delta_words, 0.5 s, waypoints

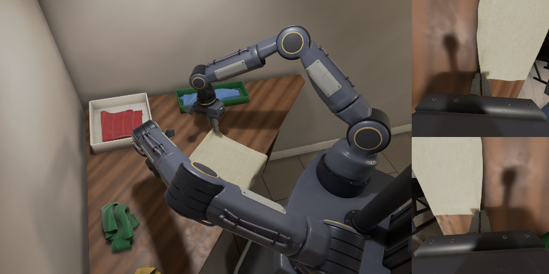R 69 856 719, 27 94 -22, -75 35 57, 2. L -66 857 486, 33 94 -13, 86 -35 -37, 2. Base. Camera 889, 3 78 62, 100 -4 0

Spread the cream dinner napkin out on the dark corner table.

R left 61 down 7 away 36 tipaway 3 cw 1 tipleft 4 open 2 L left 61 down 7 away 36 tipaway 2 ccw 1 tipleft 5 open 2 B500500500
